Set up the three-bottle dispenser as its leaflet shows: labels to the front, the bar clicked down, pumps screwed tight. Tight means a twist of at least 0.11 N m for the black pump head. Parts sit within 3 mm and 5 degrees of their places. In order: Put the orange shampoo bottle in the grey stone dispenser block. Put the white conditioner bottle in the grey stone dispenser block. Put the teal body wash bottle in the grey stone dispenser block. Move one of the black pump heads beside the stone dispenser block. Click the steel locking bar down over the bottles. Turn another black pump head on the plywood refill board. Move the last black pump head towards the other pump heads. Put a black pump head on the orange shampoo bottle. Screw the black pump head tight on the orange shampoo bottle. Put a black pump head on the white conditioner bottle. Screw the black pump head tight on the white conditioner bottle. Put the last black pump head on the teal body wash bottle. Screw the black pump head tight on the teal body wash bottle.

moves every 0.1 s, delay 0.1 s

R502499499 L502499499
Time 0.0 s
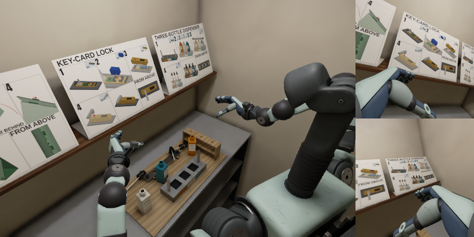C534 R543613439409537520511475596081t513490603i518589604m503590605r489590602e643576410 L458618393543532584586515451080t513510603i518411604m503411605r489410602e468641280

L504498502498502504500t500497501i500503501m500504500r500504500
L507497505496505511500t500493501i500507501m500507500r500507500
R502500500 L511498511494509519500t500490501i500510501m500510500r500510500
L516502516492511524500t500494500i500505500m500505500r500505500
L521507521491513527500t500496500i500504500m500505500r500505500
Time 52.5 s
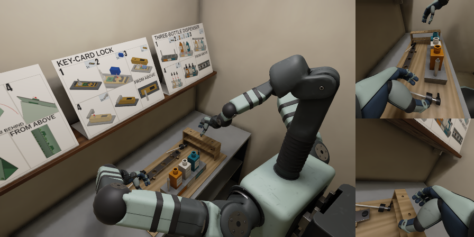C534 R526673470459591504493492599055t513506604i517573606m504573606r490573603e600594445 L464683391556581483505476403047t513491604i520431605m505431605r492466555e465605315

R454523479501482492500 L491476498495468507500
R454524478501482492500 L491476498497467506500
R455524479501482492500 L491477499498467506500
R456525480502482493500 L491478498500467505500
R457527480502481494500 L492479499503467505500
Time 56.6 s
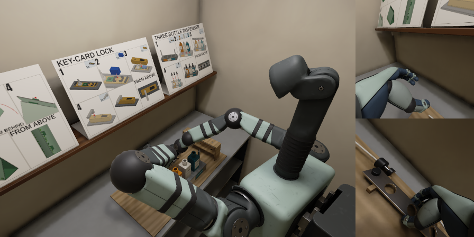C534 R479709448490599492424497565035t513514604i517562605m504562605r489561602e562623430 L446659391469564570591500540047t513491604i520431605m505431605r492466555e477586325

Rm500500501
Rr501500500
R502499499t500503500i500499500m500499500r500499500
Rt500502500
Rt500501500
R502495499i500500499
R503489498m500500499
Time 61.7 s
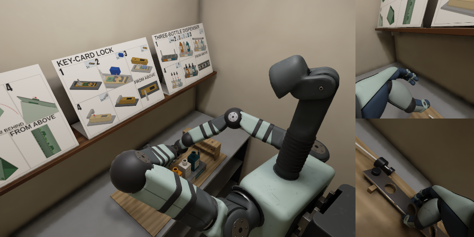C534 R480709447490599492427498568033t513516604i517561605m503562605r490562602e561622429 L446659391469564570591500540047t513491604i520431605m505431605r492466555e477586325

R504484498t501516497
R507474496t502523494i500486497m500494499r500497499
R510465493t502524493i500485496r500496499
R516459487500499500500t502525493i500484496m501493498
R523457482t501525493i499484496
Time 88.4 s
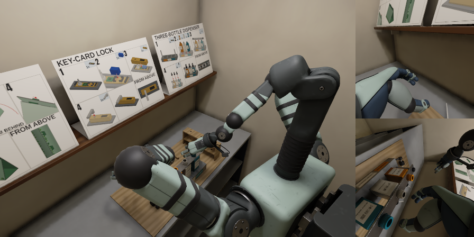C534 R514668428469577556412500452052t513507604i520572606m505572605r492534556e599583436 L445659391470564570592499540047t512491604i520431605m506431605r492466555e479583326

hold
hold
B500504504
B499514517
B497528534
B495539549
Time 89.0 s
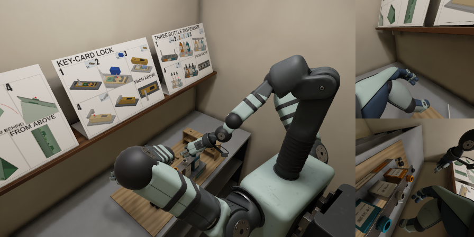C534 R510668425467577555414499449052t513507604i520572606m505572605r492534556e589583433 L442659385467565569590500543047t512491604i520431605m506431605r492466555e476583316

B493546557
L497501494501500500500 B493546556
L502498499 B495540549
B497528536
B498514518
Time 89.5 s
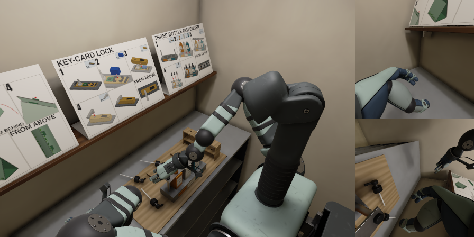C534 R477668388458577548426501433052t513507604i520572606m505572605r492534556e557583416 L418660336455564562580498560047t512491604i520431605m506431605r492466555e467582280

R506500507
hold
hold
hold
hold
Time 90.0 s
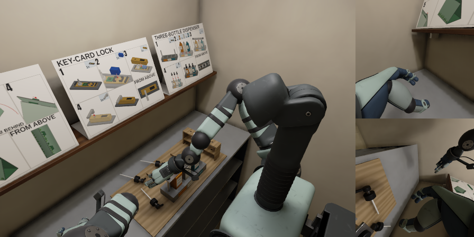C534 R477668388456577547427500432052t513507604i520572606m505572605r492534556e556583415 L419659335453564561579500561047t512491604i520431605m506431605r492466555e467583279

hold
hold
hold
R503517500
R502536497
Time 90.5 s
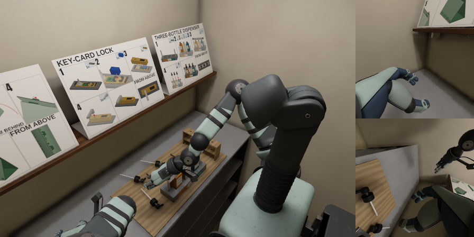C534 R476669387456577547427500432052t513507604i520572606m505572605r492534556e554585415 L418659333453564561579499561047t512491604i520431605m506431605r492466555e467583279

R501545497499499500500
R501546499
R500545502
R499542503e484541513
R500526502e492527509
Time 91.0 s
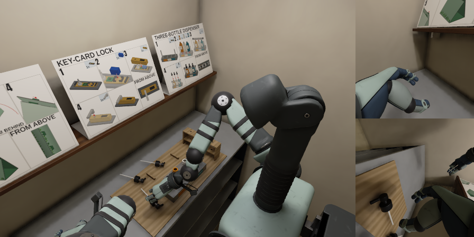C534 R476694386456577546427500431052t513507604i520572606m505572605r492534556e542604421 L418659333453564561579499561047t512491604i520431605m506431605r492466555e467583279

hold
hold
hold
R498510502500500501500
R495521505t500502500i500499500m500498500
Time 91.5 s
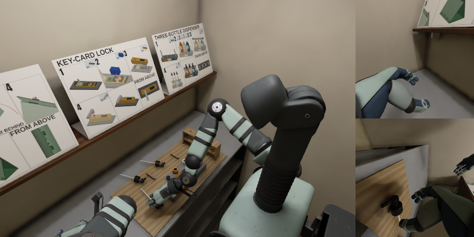C534 R475698387456577546427500431052t513507604i520572606m505572605r492534556e541608422 L418659333453564561579499561047t512491604i520431605m506431605r492466555e467583278

R494524506499500501500t500506500i500496500m500495500
R495520506m500495500
R498511503t500505500i500496500m500495500
R501503500t500504500i500495500m500495500
Rt500504500i500495500m500495500
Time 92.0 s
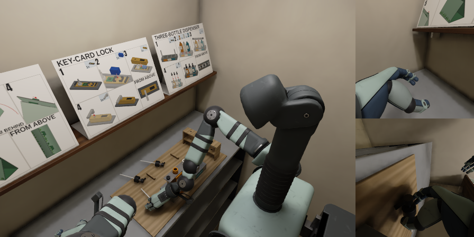C534 R472709389455577546427498431040t513513604i520567606m505566605r492534556e538615423 L418659333453564561579499561047t512491604i520431605m506431605r492466555e467583278

Rt500504500i500495500m500495500
Rt500504500i500494500m500495500
Rt500504500i500494500m500495500
Rt500501500i500494500m500495500
Rt500503499i500497499m500498499
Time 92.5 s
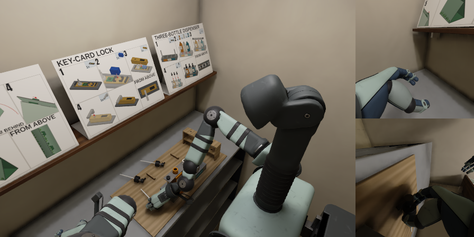C534 R472709389455577546427498431029t513517605i520559606m505559606r492534556e538615423 L418659333453564561579499561047t512491604i520431605m506431605r492466555e467583278

Rt501511498i499495498m500496498r500500498
Rt502520495i499493498m500493497
R501498500t502521495i499491498m500492497r500500497
R501493500i499490498m500491497
R502484500t501519495i499489497m500490497r500500498
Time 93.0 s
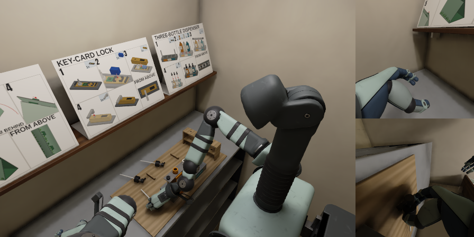C534 R472708389455577546427498431026t513519604i520559605m505558605r492534553e539614423 L418659333453564561579499561047t512491604i520431605m506431605r492466555e467583278

R502472501496503500500r500500498
R504462503491506500500r500500498e520475506
R508452507484510500500e533472512
R511447511477513500500r500500498
R514448514474515499500
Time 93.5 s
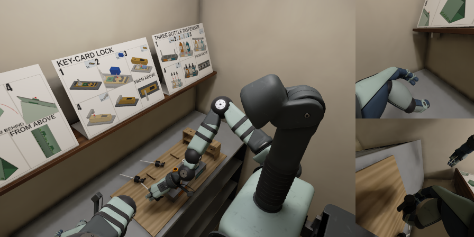C534 R474689391460585536420487441026t513519604i521558605m506558605r492534550e553600427 L418659333453564561579499561047t512491604i520431605m506431605r492466555e467583279

R516450516472516498500
R517454517472516498500t502520494r500501498
R518457518472515497500
R518461518471515497500
R518463519471515496500
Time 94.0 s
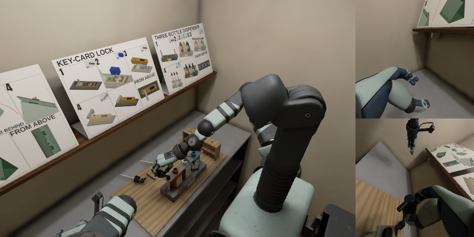C534 R483664399470595497407470479026t513519604i521558605m506558605r492535548e581594433 L418659333453564561579499561047t512491604i520431605m506431605r492466555e467583278

R519466519472514495500t503520494r499501499
R519470518472514495500e536513506
R518475517471514495500
R517479516471514494500
R515488514471513493500
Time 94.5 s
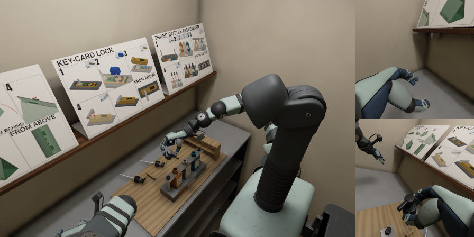C534 R493647408473585454404480520026t513519604i521558605m506558605r491536547e600600436 L418659333453564561579499561047t512491604i520431605m506431605r492466555e467583279

R512497512473512493500
R508508508480508495500
R505513503489505497500
R502509500495502499500
R501503499
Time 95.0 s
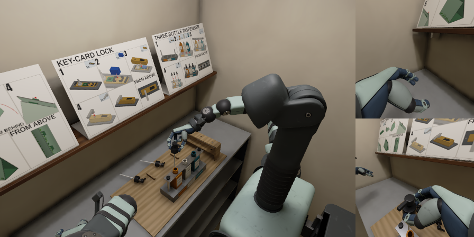C534 R497649412471566431408501539026t513519604i521558605m506558605r491536546e605607438 L418659334453564561579499561047t512491604i520431605m506431605r492466555e467583279

hold
hold
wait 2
R500500499
hold
R500499499
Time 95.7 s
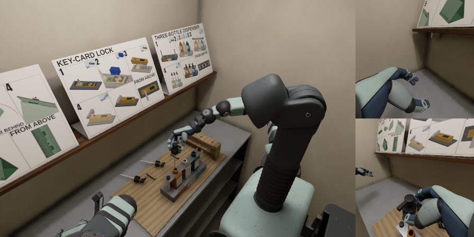C534 R497649412471566430408501539026t513519604i521558605m506558605r491536546e605607438 L418659334453564561579499561047t512491604i520431605m506431605r492466555e467583279

hold
hold
R501501499503501499500
R502505498505502498500
R502512498505502498500
R501519498504502498500
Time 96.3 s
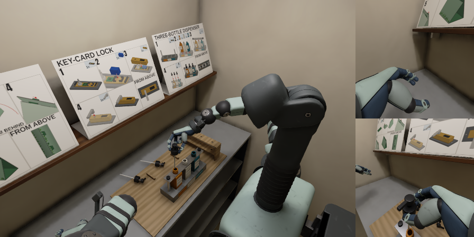C534 R497651412471569434409500541026t513519604i521558605m506558605r491536546e604606438 L418659334453564561579499561047t512491604i520431605m506431605r492466555e467583279

R501526499
R501530499
R501532499
R501531499
R501526499
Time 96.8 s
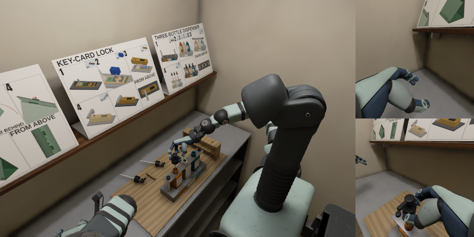C534 R497667412471571436409501542026t513519604i521558605m506558605r491536546e601611441 L418659334453564561579499561047t512491604i520431605m506431605r492466555e467583279

R501519499
R501511499
hold
hold
hold
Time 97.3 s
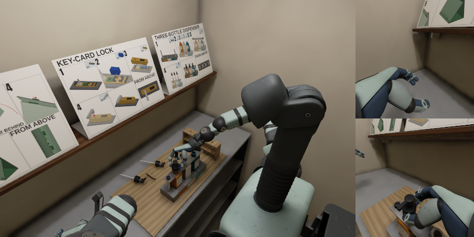C534 R497674412471571436409501542026t513519604i521558605m506558605r491536546e599613441 L418659333453564561579499561047t512491604i520431605m506431605r492466555e467583279

hold
R501501500
R501503500
R501504499
R501504499500501501500
R501505499
R501505499500500500500
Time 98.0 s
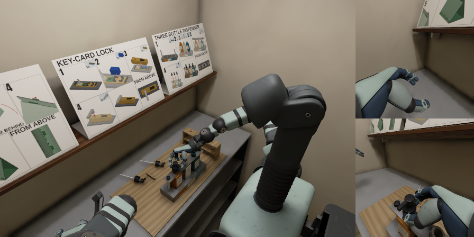C534 R497676412470571436410500543026t513519604i521558605m506558605r491536546e599614442 L418659333453564561579499561047t512491604i520431605m506431605r492466555e467583279

R501504499
hold
Rt503519494m499490496r500501500
hold
hold
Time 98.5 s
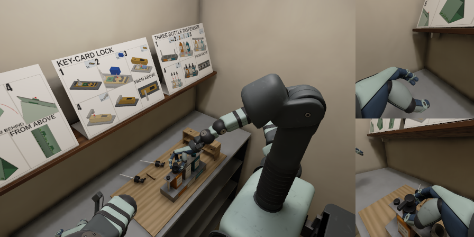C534 R498677412470571436409500542026t513519604i521558605m506558605r491536546e598614442 L418659334453564561579499561047t512491604i520431605m506431605r492466555e467583279

Rt501510498i499495499m500495498
R501499500t499500500i500500501m501500500r500499500
Rt500499500i500501500m500501500
Rm500501500
Ri500501499m500501500
R501497500501500500500t500499500m500501500
R501491501508500499500t500495500i500505500m500505500
R502486503517501499500t500491500i500508500m500509500r500499504e501486496
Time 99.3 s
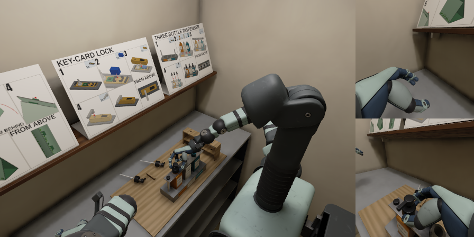C534 R498676413471574440410499543033t513515604i521561605m506561605r491536546e599613442 L418659334453564561579499561047t512491604i520431605m506431605r492466555e467583279

R500483502526501498500t500490500i499510500m500511500r501498505
R497483501531501498500t499490500i499511500m500511500r501498505
R495485499533501497500t499491500i499510500m500510500r500499505
R494488498533501497500t500495500r500500504
R494490497528500498500i500503500
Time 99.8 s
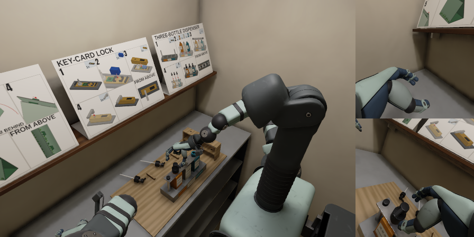C534 R496669415473596489410479538063t513502604i520577605m506577605r492533554e589595435 L418659333453564561579499561047t512491604i520431605m506431605r492466555e467583279

R496493498521500499500t500499500
R499496499512500499500
hold
hold
hold
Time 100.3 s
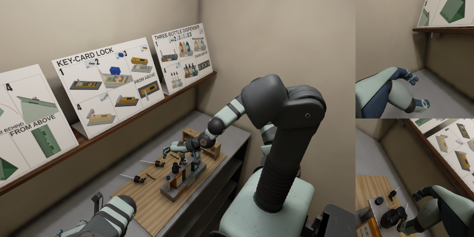C534 R494667415474596509410472532065t513501604i520578605m506578605r492534555e581588429 L418659333453564561579499561047t512491604i520431605m506431605r492466555e467583279

hold
hold
R500500492500499500500
R498500485500496500500
R493500481500494500500
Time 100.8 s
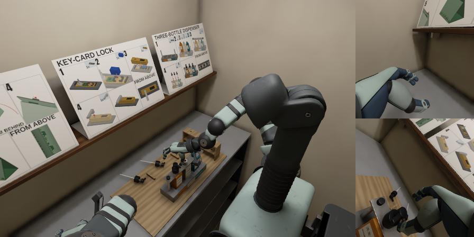C534 R494667412474596508409473530065t513501604i520578605m506578605r492534555e579588429 L418659333453564561579499561047t512491604i520431605m506431605r492466555e467583279

R488500482500493500500
R483500488500492500500
R480500494500492500500
R481500503500492500500t502502501
R485500510500492501500t502503501
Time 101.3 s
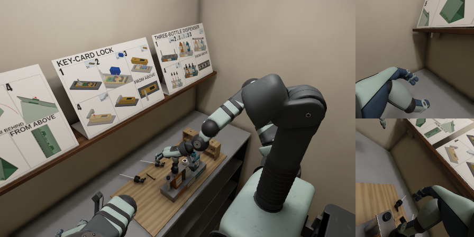C534 R485668407474596504405473516067t512498604i520578605m506578605r492534555e574590429 L418659333453564561579499561047t512491604i520431605m506431605r492466555e467583279

R492500516500492501500e511518515
R500500519500492500500t500504500
R509499517500492500500
R515499513500492501500
R520500505499492501500t498500500
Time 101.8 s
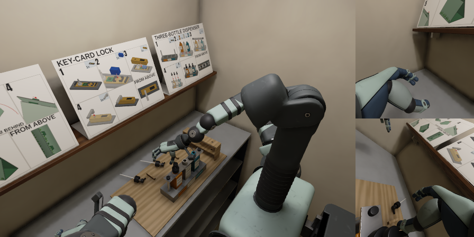C534 R485667415472596500404472502061t515504605i520578605m506578605r492534555e583597436 L418659333453564561579499561047t512491604i520431605m506431605r492466555e467583279

R522501497500492500500t497498500
R520501489500492499500t497497500
R516500482500492500500t499496500
R508499478500492500500t500496500
R500500477500492500500t501496500
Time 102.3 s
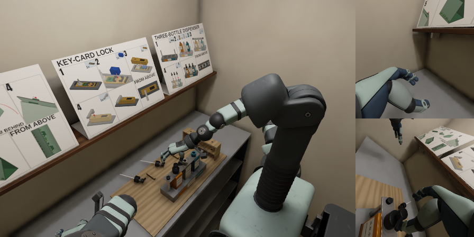C534 R494668410472596496405472487063t510502605i520578605m506578605r492534555e591599437 L418659334453564561579499561047t512491604i520431605m506431605r492466555e467583279

R491500479500492500500t502497499
R485500483499492500500
R481500491500492500500t504500500
R481500499500492500500t503502500
R484499507500492500500t502503501
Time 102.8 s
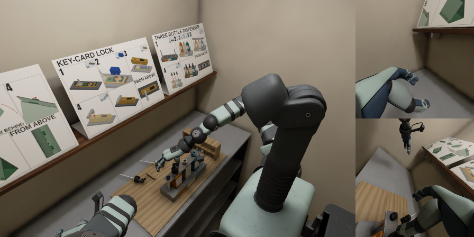C534 R486668403474596492408473473068t514497604i520578605m506578605r492534555e581599436 L418659333453564561579499561047t512491604i520431605m506431605r492466555e467583279

R489499514500492501500t501504501
R498500518500492501500t499504501
R506500519500493500500t498504500
R513500515500493500500t497503500
R519500509500492500500t496500499
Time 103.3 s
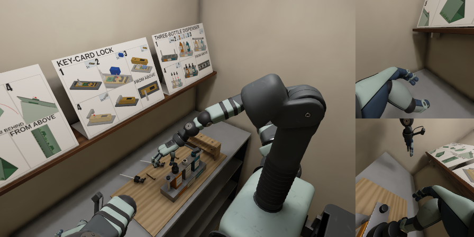C534 R485668411475596488413472460061t515504605i520578605m506578605r492534555e583601438 L418659333453564561579499561047t512491604i520431605m506431605r492466555e467583279

R522500501500492500500t497498499
R523500494500492500500t498496499e517507503
R518500488500493500500t499495500e511505502
R512500486500494500500
R507500486500495499500t501497500
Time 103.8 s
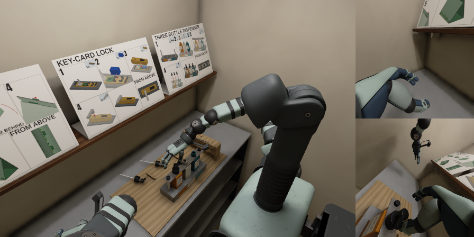C534 R495669408476596485419472448064t510501604i520578605m506578605r492534555e590603439 L418659334453564561579499561047t512491604i520431605m506431605r492466555e467583279

R503500489500497499500t502498500
R501499497500498500500t503499500
R501500506500499499500i500498500m500498500
R503507510505500492500t502501500i500495500m500495500
R504515510511500484500i500494500m500494500
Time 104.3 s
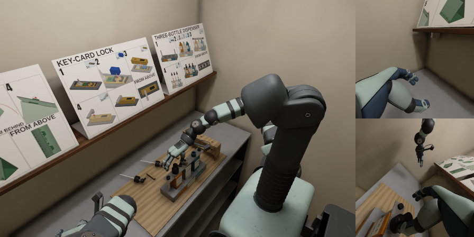C534 R496670408482598487420478444063t512500604i520576605m506576605r492534555e588601438 L418659334453564561579500561047t512491604i520431605m506431605r492466555e467583279

R501519506513500481500t500501500i500495500m500495500
R499519501512501483500i500495500m500495500
R500512499508501490500i500495500m500495500
Rt500506501i500499500m500499500
R502499500500500500500t501513500i500497500m499496499r500500499
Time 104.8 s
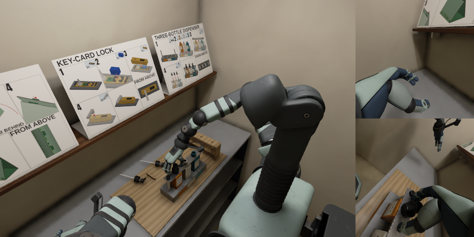C534 R496678410506600504418507443054t512502604i520568605m506568605r492534555e575594432 L418660333453564561579499561047t512491604i520431605m506431605r492466555e467583279

Rt500504500i500498500m500498500r500500501
Rt500503500r500500501
Rt500503500i500498500m500498500
R500502499t500505500i500495500m500495500
R501504500t500505500i500495500m500495500
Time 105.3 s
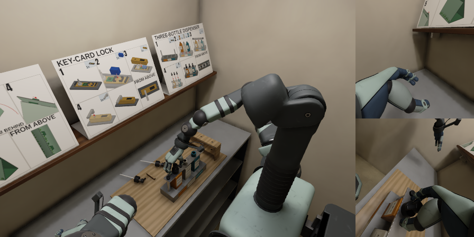C534 R497678410505600503418506443041t513511605i520565605m505565605r492534556e574594432 L418659333453564561579499561047t512491604i520431605m506431605r492466555e467583279

R502503500t500505500i500495500m500495500
Rt500505500i500495500m500495500
Rt500505500i500495500m500495500
Rt500505500i500495500m500495500
Rt500501500i500499500m500499500
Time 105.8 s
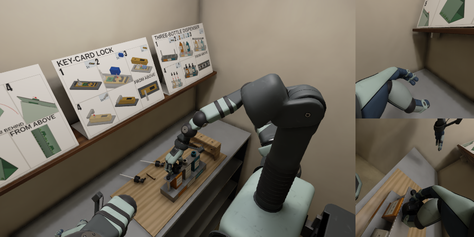C534 R497679410505600503418506443029t513516605i520558606m505558606r492534556e574594432 L418659333453564561579499561047t512491604i520431605m506431605r492466555e467583279

Rt501510498i500496499m500496498r500500498
Rt501518496i499492498m500493497
R501500500500501500500t502522494i499489497m499490496r500500497
R501500500500507500500
R501499500500514500500t502521494i498487497m499488496r500500498
R501499500500517500500m500488496r500500498
R501499500500517500500r500500498
